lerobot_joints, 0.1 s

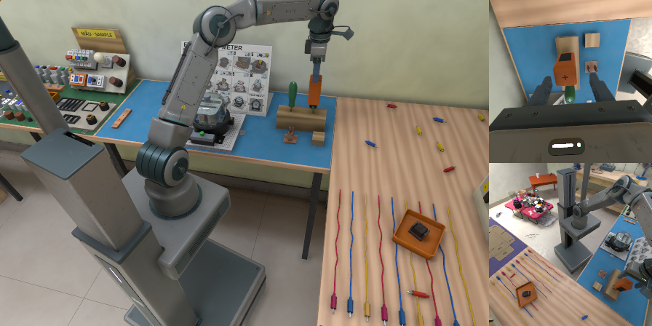R joints -1 43 -42 64 27 82 36, 632 -221 246, 0 -1 -100, -96 -29 0, 65. Torso joints 456. Base. Camera -325 -519 824, 58 38 -72, 50 -87 -6
{"j1.pos": -0.7, "j2.pos": 43.0, "j3.pos": -42.0, "j4.pos": 64.2, "j5.pos": 26.9, "j6.pos": 81.7, "j7.pos": 36.4, "grip.pos": 59, "t1.pos": 456.1, "forward.pos": 0.0, "left.pos": 0.0, "turn_left.pos": 0.0}

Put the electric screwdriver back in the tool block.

{"j1.pos": -4.4, "j2.pos": 37.0, "j3.pos": -43.5, "j4.pos": 72.0, "j5.pos": 24.3, "j6.pos": 80.1, "j7.pos": 36.0, "grip.pos": 59, "t1.pos": 456.1, "forward.pos": 0.0, "left.pos": 0.0, "turn_left.pos": 0.0}
